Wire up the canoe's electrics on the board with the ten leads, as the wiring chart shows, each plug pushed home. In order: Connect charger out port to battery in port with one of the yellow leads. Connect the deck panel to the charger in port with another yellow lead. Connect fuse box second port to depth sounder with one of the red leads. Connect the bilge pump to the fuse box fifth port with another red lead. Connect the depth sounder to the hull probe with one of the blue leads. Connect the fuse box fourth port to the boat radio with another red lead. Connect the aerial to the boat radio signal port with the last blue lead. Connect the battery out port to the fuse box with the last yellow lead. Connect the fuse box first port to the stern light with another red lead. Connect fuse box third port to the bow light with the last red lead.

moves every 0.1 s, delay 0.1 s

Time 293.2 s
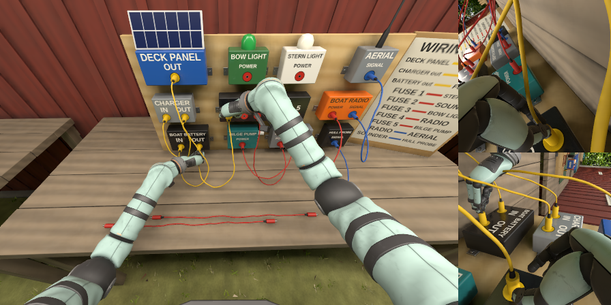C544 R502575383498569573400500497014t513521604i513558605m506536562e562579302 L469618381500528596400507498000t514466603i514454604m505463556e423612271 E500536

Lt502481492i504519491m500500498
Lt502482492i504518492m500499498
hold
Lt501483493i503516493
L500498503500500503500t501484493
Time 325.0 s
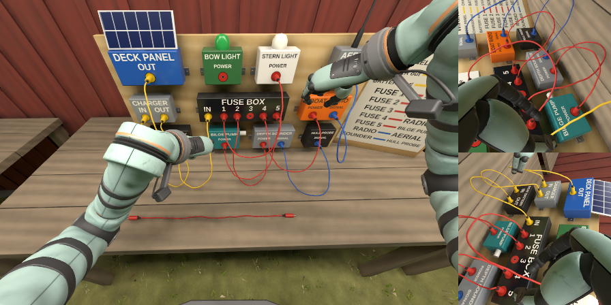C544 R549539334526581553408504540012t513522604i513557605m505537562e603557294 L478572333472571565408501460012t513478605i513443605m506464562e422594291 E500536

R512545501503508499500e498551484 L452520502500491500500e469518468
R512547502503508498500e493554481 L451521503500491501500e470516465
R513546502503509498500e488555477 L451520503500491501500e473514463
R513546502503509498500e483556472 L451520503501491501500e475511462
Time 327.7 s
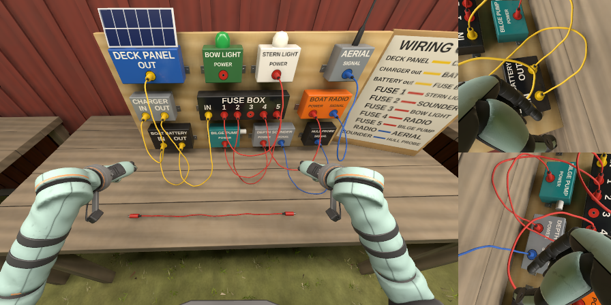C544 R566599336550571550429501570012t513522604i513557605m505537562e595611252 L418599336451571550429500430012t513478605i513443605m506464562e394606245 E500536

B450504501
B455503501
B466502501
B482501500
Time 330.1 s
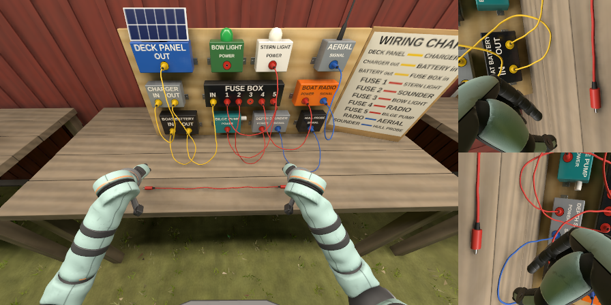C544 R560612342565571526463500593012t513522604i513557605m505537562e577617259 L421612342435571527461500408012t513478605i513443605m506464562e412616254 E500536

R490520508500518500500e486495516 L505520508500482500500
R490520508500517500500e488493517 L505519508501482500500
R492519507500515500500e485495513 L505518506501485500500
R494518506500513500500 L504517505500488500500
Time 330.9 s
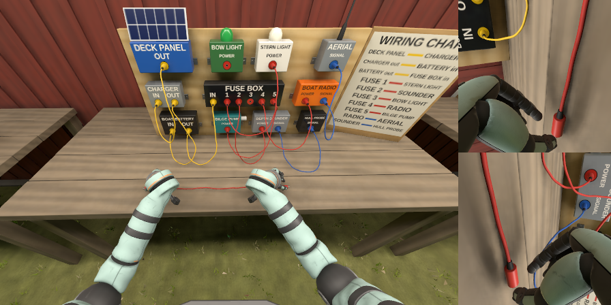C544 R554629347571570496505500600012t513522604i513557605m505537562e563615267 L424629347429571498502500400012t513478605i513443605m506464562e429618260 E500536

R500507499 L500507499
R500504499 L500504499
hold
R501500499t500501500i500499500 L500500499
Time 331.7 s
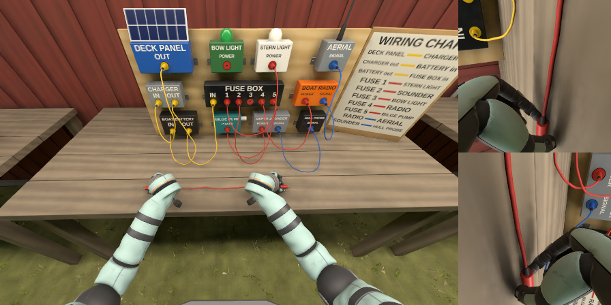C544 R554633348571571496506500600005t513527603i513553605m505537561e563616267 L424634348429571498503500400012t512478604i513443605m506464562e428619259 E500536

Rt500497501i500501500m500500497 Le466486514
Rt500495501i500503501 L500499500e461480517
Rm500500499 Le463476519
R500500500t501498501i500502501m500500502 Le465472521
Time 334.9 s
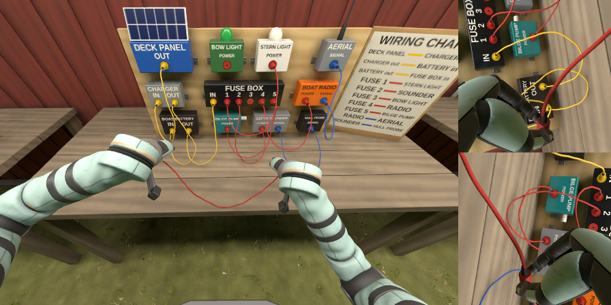C544 R548599340557573539443501582003t513528604i513550605m506538553e577613267 L450580339444573538442498418002t513471604i513451605m506462553e393570288 E500536

R498475490499485501500 L523454490499514499500e509472515
R498475490500485501500i501491497e509492510 L523455490499514499500e510473514
R498475491500485501500e511489512 L523455490499515499500e512473513
R499477492499486500500t501510497i501490497 L522458491500514499500e512476511
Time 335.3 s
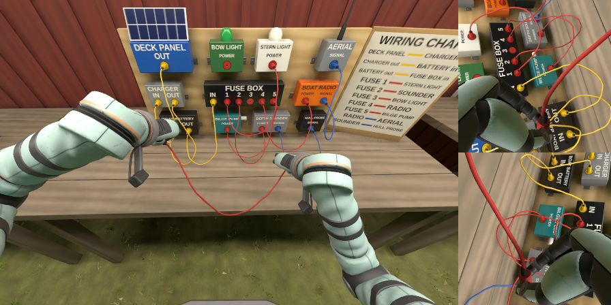C544 R546589336546573551425501566003t512528604i514550605m506538553e579611270 L460561335454575549425498433002t513471604i513451605m506462552e396556294 E500536

R499481492499488500500t501508497i502492497 L519463492500512500500t502483493i503517493e512480510
R499485494499491501500 L513472493499509500500t501486495i502514495e509485507
R499489496499494501500i501492497 L509482495500506499500t501492497i502509497e506492504
R499493497500497500500 L505490497500503499500e504498503
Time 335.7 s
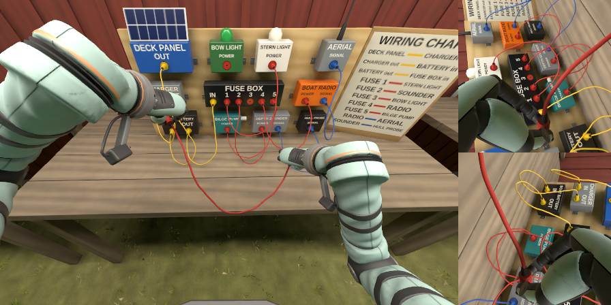C544 R545581334535574557414501551003t512528604i514550605m506538553e582607275 L468546332464575555415498448002t513471604i513451605m506462552e400546298 E500536

L501495498
Li501509497
hold
hold
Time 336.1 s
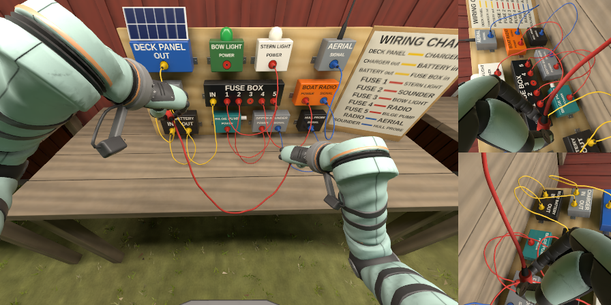C544 R545579333534574558413501549003t512528604i513550605m506538553e582606276 L470543331466576556413498450003t513472604i514451606m506462552e401545299 E500536

hold
hold
hold
hold
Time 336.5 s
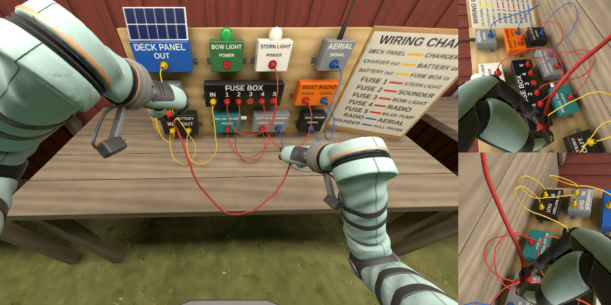C544 R545579333534574558413501549003t512528604i513550605m506538553e582606276 L470543331466576556413498450003t513472604i513451606m506462552e401545299 E500536

hold
hold
hold
B504499500
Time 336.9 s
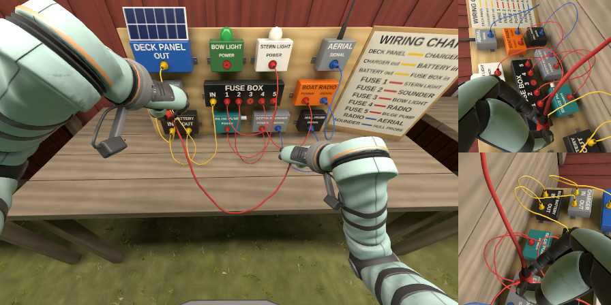C544 R545579333534574558413501549003t512528604i513550605m506538553e582606276 L470543331466576556413498450003t513472604i513451605m506462552e401545299 E500536

B516497500
B530495500
B542494499
B549492499
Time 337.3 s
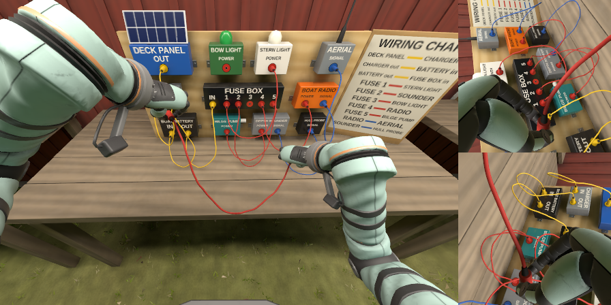C543 R545579334534573559413501549003t512528604i513550605m506538553e583606279 L470543332466575557413499450003t513472604i513451605m506462552e402546302 E500536

B551492499
B547492500
B538494500
B525496500
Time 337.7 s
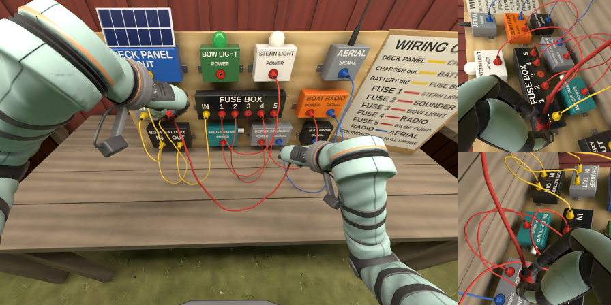C544 R545580333534574558413502549003t512528604i513550605m506538553e582605274 L470544331466576556413498450003t513472604i513451605m506462552e401545297 E500536

hold
hold
hold
hold
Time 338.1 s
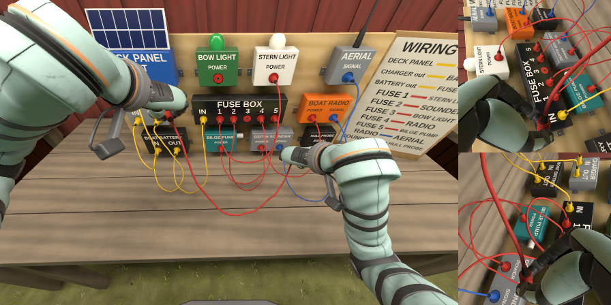C544 R545579332534574558413501549003t512528604i513550605m506538553e582605274 L469543330466575556413498450003t513472604i513451605m506462552e401544297 E500536

hold
hold
hold
hold
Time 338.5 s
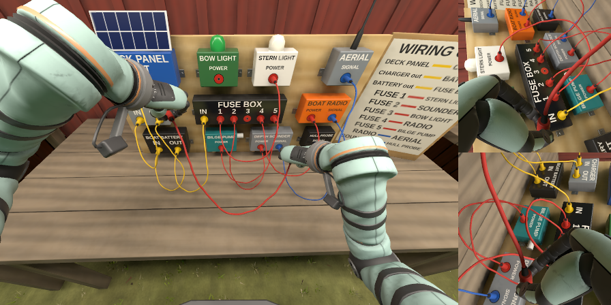C544 R545580333534574558413501549003t512528604i513550605m506538553e582606275 L470543332466576556413498450003t513472604i513451605m506462552e401545298 E500536

hold
R500498498
hold
hold
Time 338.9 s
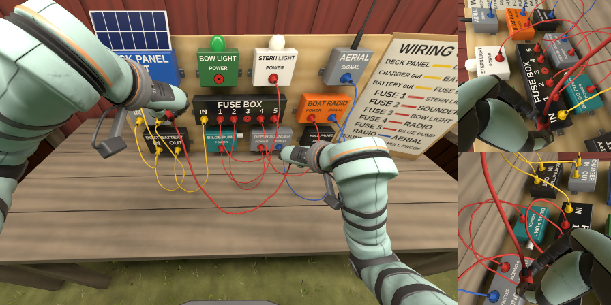C544 R545579333534574558413501549003t512528604i513550605m506538553e582606276 L470543331466575556413498450003t513472604i513451605m506462552e401545299 E500536

hold
hold
hold
hold
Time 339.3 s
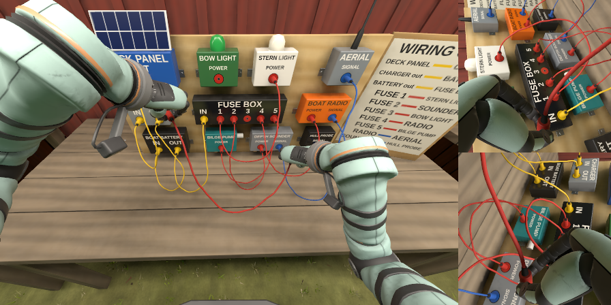C544 R545580333534574558413501549003t512528604i513550605m506538553e582606275 L470543331466576556413498450003t513472604i513451605m506462552e401545298 E500536

hold
hold
hold
R497498502500498500500 L503499503500502500500
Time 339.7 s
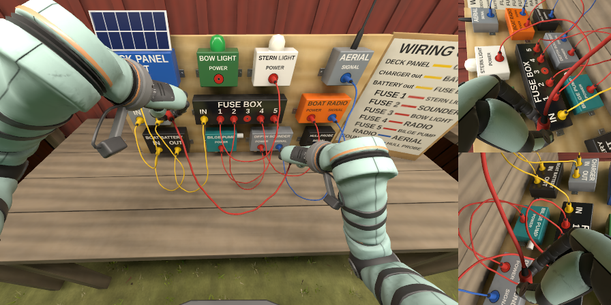C544 R545580333534574558413501549003t512528604i513550605m506538553e582606276 L470543331466576556413498450003t513472604i513451605m506462552e401545299 E500536

R493498507500495500500 L506499507500505500500
R488498513500492501500 L511499514500508500500
R483498519500488501500 L516498520500511499500
R478498524500485500500t501509498i502490497 L520498526500515499500t501489497i501510497
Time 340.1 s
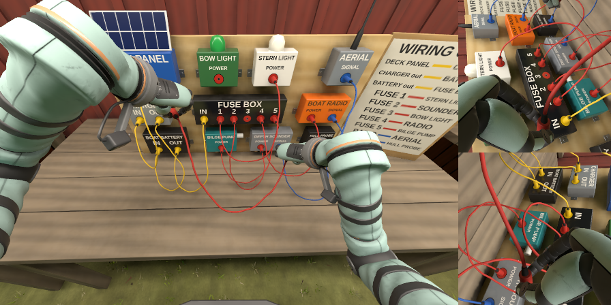C544 R542579337529574560410501543003t512528604i513550605m506538553e581605277 L472543335470576558410498457003t513472604i513451605m506462552e404549301 E500536

R475498527500483501500t501511497i502488496e483493515 L523499530500517499500t502487496i502512496e531527511
R474498529500482501500t501513496i502486495e481491515 L524499531500517499500t502486496i503514495e533523510
R474498529500482501500t502516494i502485494e483488516 L523498530500516499500t502484494i503516493e532516508
R475497528500484501500t502518493i503484493e483487517 L522497530501514499500t502483493i503518492
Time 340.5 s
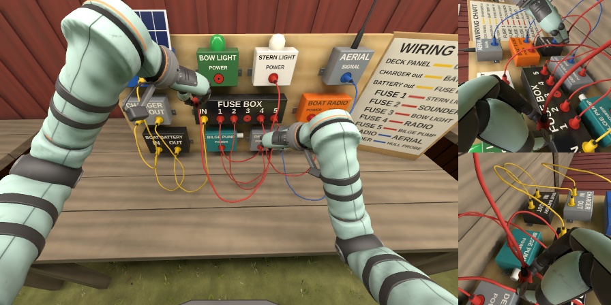C544 R531579349514575564402501520003t512528604i513549605m506538553e575601283 L483543348486577562402499479003t513471604i514450606m506462552e417558305 E500536

R478497527500487501500t502520492i503482492e483487516 L520498528501512499500t502481492i502520491
R483497525501492501500 L516498525501508499500
R487498521501496501500 L511498521501505500500i501520491
R492498514501498500500i494484493 L507498515t505482493
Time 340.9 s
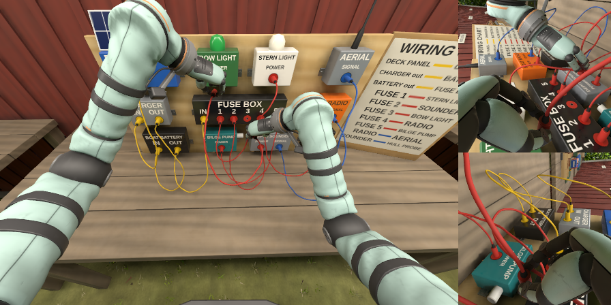C544 R521579362500576565400500501000t509531603i522547605m506538553e568595290 L492543361498577563400500497001t512470603i519451606m506462552e428560307 E500536

R496497509 L503497509
R498498505t508509497i492489495 L501497505t506484494i503517493
R500498502t509504500i493492497 L500498502t504490497i502511496
Rt509502501i495492497 L500498500t502492498i502509498
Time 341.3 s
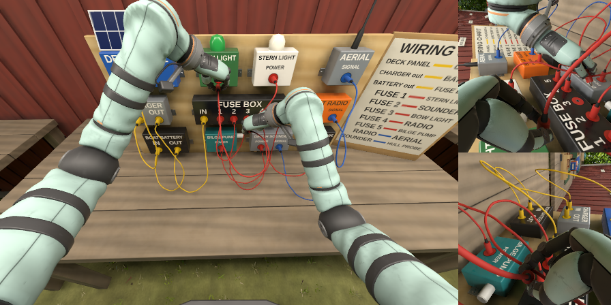C544 R519579367499575566400500499000t504536601i520548605m506538553e566593293 L494543367499577564400500499002t514471604i513451605m506463552e432558308 E500536

R500498499t509505500 Li501509497
Rt506509498i500489496 Lt499491497
hold
hold
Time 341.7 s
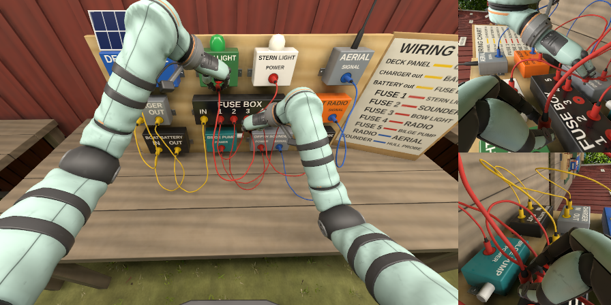C544 R519579368499575566400500499002t510529604i514550606m506538553e566592293 L494543367499577564400500499003t515472604i513450606m506463552e432558308 E500536

hold
L499498498
hold
hold
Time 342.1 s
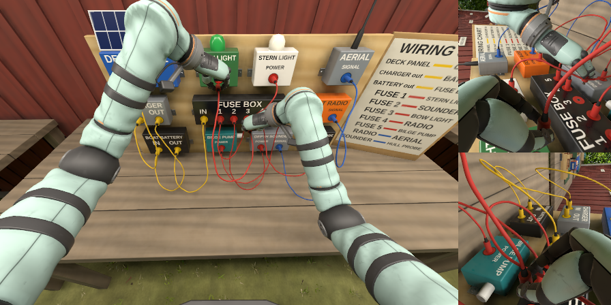C544 R519579368499575566400500499003t511528605i513550605m506538553e566592293 L494543367499577564400500499003t514472604i513450606m506463552e432558308 E500536

hold
hold
hold
hold
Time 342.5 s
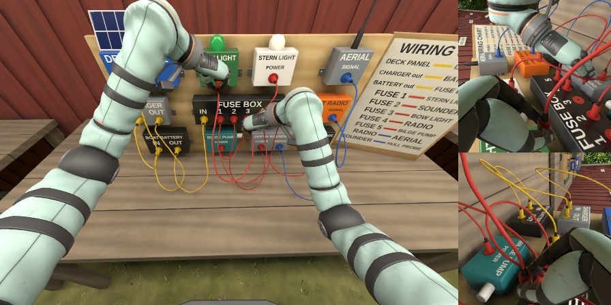C544 R519579368499575566400500499003t511528605i513550605m506538553e566592293 L494543367499577564400500499003t514472604i513450606m506463552e432558308 E500536

R500499503 L500499503500501500500
R500499508500501500500 L500499508499502500500
R499499514499502500500 L500500514499503500500
R499498517499503500500 L499500518500504500500
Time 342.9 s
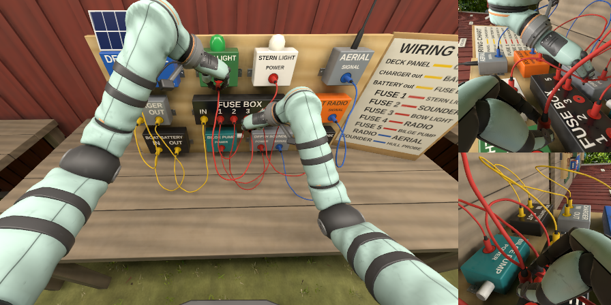C544 R519579370500575566400500499003t511528605i513550605m506538553e565592294 L494543369500577563400500500003t514472604i513450606m506463552e433558308 E500536

R499498516t503512496i502489496 L499499517500503500500t500489497i502511496
R500498513t503514495i502487495 L500499513500502500500t500487496i502513495
R500498509501501500500t502511497i501490497 L500498509t500485495i503515494
R500498506i502490497 L499498506t500487495i502513495
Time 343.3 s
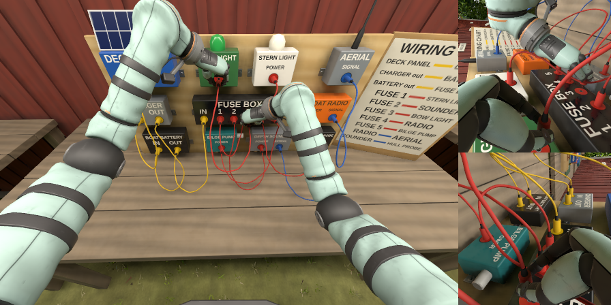C544 R519580377501576565400500502002t512528605i513550605m506538553e564587296 L494544377503578562400500505003t514472604i513451605m506463552e436555309 E500536

R500499505 L499498505t500491497i501509497
R501499504 L499498505
R501499504 L498499505t500489497i502511497
R501499505t502513496i502487496 L499500505t499487496i502513496
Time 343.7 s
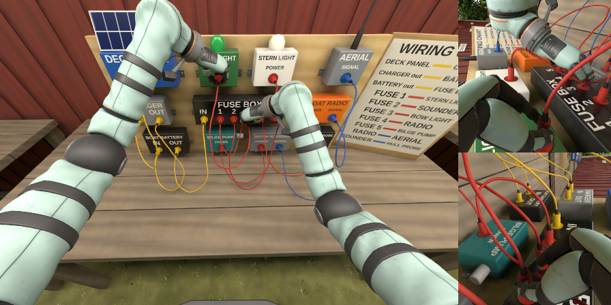C544 R519579380502576565400500503002t512529605i514550606m506538553e563586298 L494543380503578563400500506003t514472604i513451605m506463552e438553310 E500536

Rt502515495i502485494 L499501504t500485495i503515494
Rt502517494i502483493 Lt500484494i503518493
Rt502519493i502481492 Lt500482493i503519491
Rt502521492i502480491 Lt500481492i503520491
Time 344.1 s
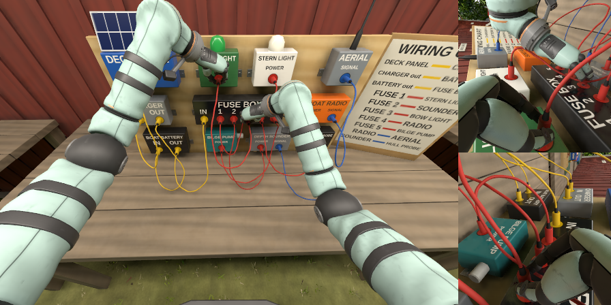C544 R519579381502576565400500503002t513529605i515549606m506538553e563585299 L493543381504578563400500505002t515471604i514451606m506463552e438553310 E500536

Rt503522491i503479491
hold
hold
hold
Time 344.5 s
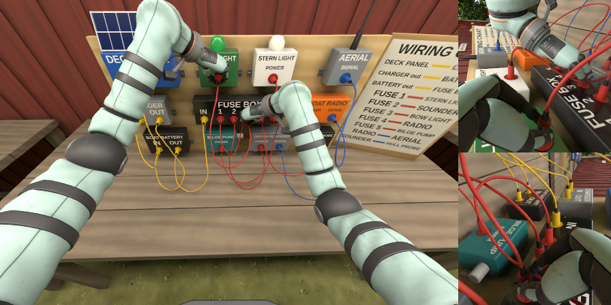C544 R519579381502576565400500503002t512529605i513549606m506538553e563585299 L493543381504578563400500506002t515471604i513451605m506463552e438553310 E500536

hold
hold
Rt504529486i506472485 Lt500474488i505527486
R500500503500500499500t504530485i506471484 L499500503500500501500t501473487i506528485
R500500504500500497500 L500499504500500503500t501472486i506529484
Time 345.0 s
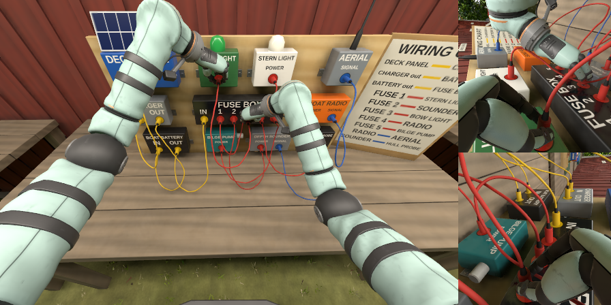C544 R519579381502576565400500502001t512529604i513549606m506538553e563585299 L493543381503578563400500506002t515471604i514451605m506463552e438553310 E500536

R500500505500501492500t504530485i506471484 L500500505500500508500
R500500506500501488500e493489506 L500501506499500511500
R501500506500500492500 L499501506499499508500
R501501506500500499500 L498501507500499501500
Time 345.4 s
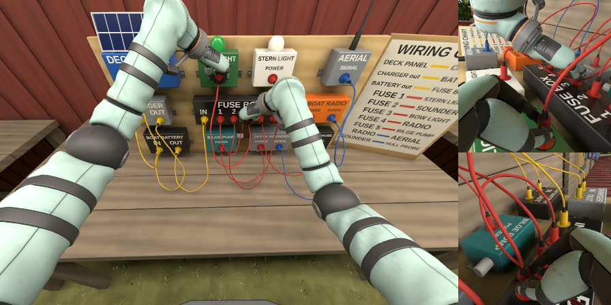C544 R519579383511575566401512503001t513530604i514549606m506538553e561582302 L494543383495578562401489506001t515470604i514451605m506463552e441548312 E500536

R502501506500500507500 L498502507500500493500
R503501505500500513500 L497502506500500487500t499473487
R504501504499501516500 L497501504501499484500
R504501504499501516500 L497501503501499484500
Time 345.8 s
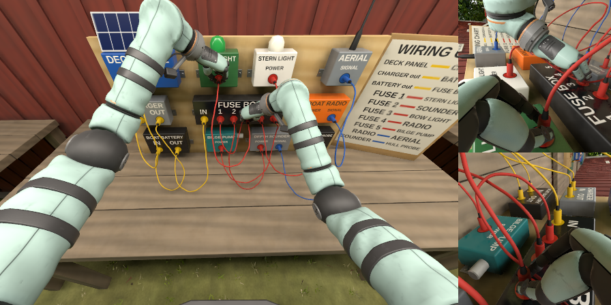C544 R519579383501576565400499502001t513530604i514549606m506538553e562584300 L493543383505578562400501506001t515470604i514451605m506463552e439550311 E500536

R504501504500500513500 L497501504500500487500
R503501504500500510500 L498501504500500490500
L498501504
R502501504500501502500
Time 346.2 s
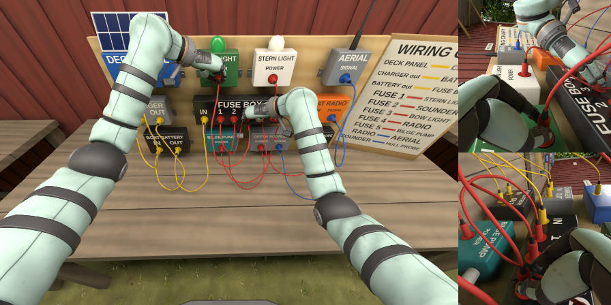C544 R519579383487575565402482502001t513530604i514549606m506538553e563587298 L493543383518576563402519506001t514470603i514450606m506463552e436558310 E500536

hold
hold
hold
hold
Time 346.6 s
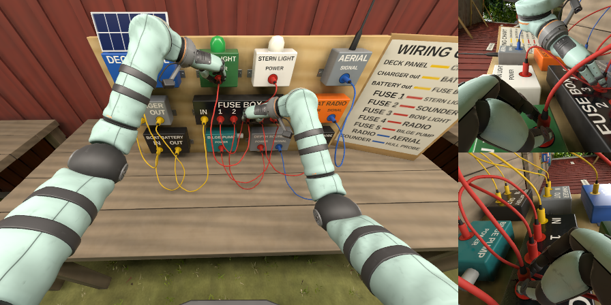C544 R519579384487575565402481503001t513530604i514549606m506538553e563588298 L493543383518576563402519506001t514470603i514450606m506463552e436558310 E500536

hold
hold
hold
R501501504500500496500 L500501505500500503500
R500501505500500492500 L500500505500500507500
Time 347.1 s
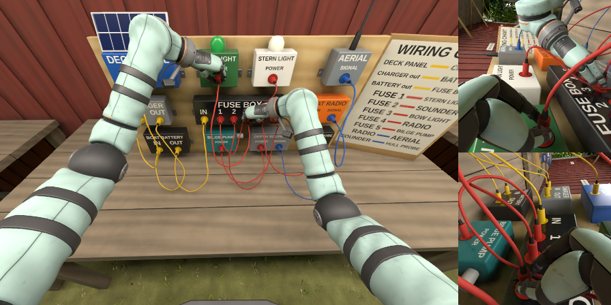C544 R519579384487575565402481503001t513530604i514549606m506538553e563588298 L493543383518576563402519506001t514470603i514450606m506463552e436558310 E500536

R500501505500500488500 L500500506500499512500
R500501505500500485500 L501501506500499515500
R500501506500501486500 L500501506499500514500
R500501506500501490500 L500501507499500511500
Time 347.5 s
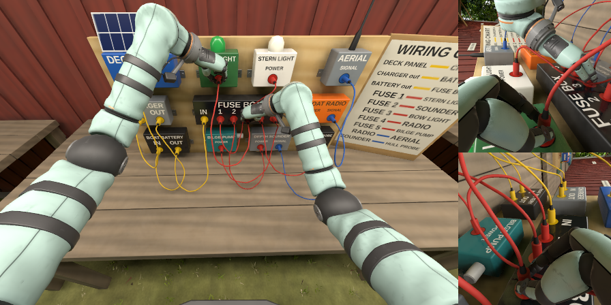C544 R519579384499576565400497502001t514530604i514549606m506538553e562584301 L493543384506577563400503506001t515470604i514451606m506463552e438552312 E500536

R501501506500500494500
L499501506500499502500
Lt497474487i505530483
R502501506500501500500
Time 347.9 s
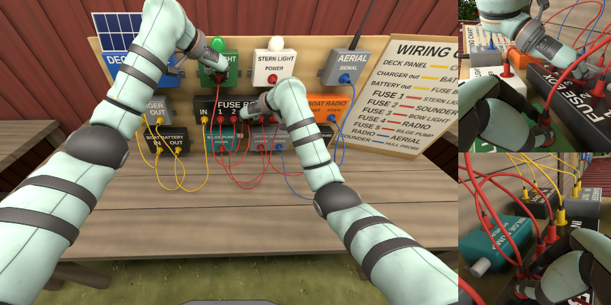C544 R519579384506575565400507502001t515530604i514549605m506538553e562582302 L493543384499578562400494506001t516470604i514451606m506463552e440548312 E500536

L498501506
hold
L498501506500500497500
L498502506500500493500
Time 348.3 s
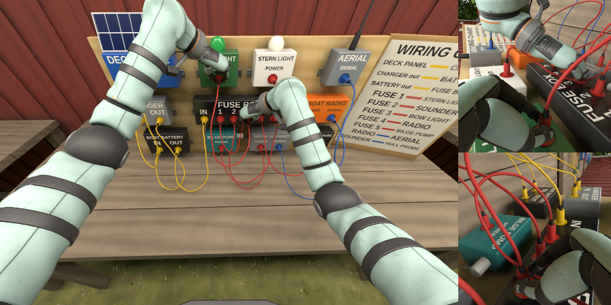C544 R519579384506575565400506502001t515530604i514549605m506538553e562582302 L493543384499578562400494506001t516470604i514451606m506463552e440548312 E500536

L497502506501499488500
L497502506501499486500
L497502506500500490500
L498501506500500497500
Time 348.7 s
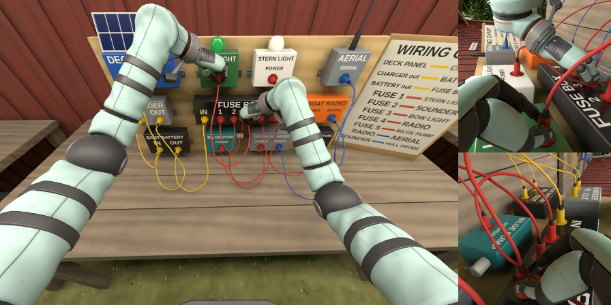C544 R519579384506575565400506502001t515530604i514549605m506538553e562582302 L493543384511577563401510505001t515470603i515450606m506463552e437554311 E500536

L500501507500500506500
L501501507499500513500
L501501507499499517500t502474487
L501501507500499517500
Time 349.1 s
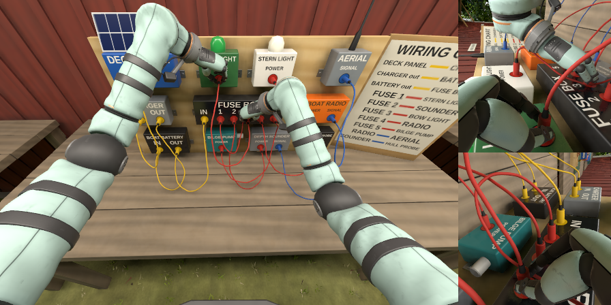C544 R519579384506575565400507502001t515530604i514549605m506538553e562582302 L493543384507578563400503506001t515470603i515450606m506463552e439552312 E500536

L500501506500500514500
L499502506500500510500
L498502506500499506500
Lt498473487i505529484
